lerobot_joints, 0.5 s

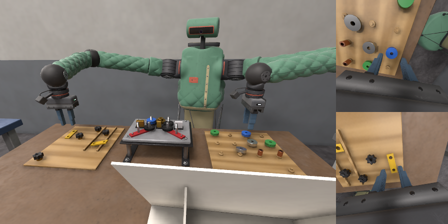R joints 116 66 -118 94 100 -86 11, 780 -546 65, 0 0 -100, 24 -97 0, 32. L joints 113 56 -109 125 -80 83 -15, 622 233 64, 0 0 -100, -99 -14 0, 48. Torso joints 533. Camera 1300 44 376, -90 -22 -38, -23 97 -1
{"right_j1.pos": 116.1, "right_j2.pos": 65.8, "right_j3.pos": -117.6, "right_j4.pos": 93.8, "right_j5.pos": 100.0, "right_j6.pos": -85.5, "right_j7.pos": 11.1, "right_grip.pos": 29, "left_j1.pos": 112.8, "left_j2.pos": 56.4, "left_j3.pos": -109.0, "left_j4.pos": 125.3, "left_j5.pos": -80.3, "left_j6.pos": 82.8, "left_j7.pos": -15.4, "left_grip.pos": 44, "t1.pos": 532.7}

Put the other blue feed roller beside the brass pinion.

{"right_j1.pos": 116.1, "right_j2.pos": 65.8, "right_j3.pos": -117.6, "right_j4.pos": 93.8, "right_j5.pos": 100.0, "right_j6.pos": -85.6, "right_j7.pos": 11.1, "right_grip.pos": 29, "left_j1.pos": 109.6, "left_j2.pos": 56.4, "left_j3.pos": -110.0, "left_j4.pos": 125.6, "left_j5.pos": -83.8, "left_j6.pos": 80.7, "left_j7.pos": -14.9, "left_grip.pos": 44, "t1.pos": 532.8}
